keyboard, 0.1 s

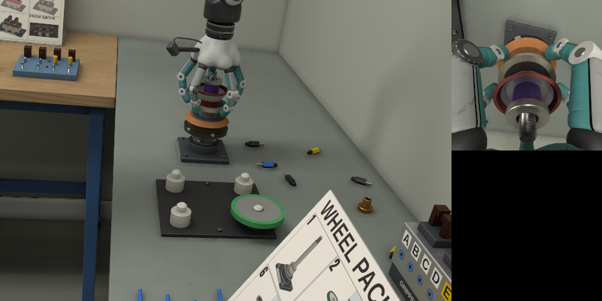R 28 436 1139, 0 100 0, 54 0 84, 84, tips 0 -50 146, 47 -15 146, 30 41 146, -30 41 146, -48 -16 146. Base. Camera 1384, 6 43 90, 99 -14 0

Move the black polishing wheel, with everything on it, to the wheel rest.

> x20 thumb 0 4 0 index -3 1 0 middle -3 -2 0 ring 3 -2 0 little 3 1 0
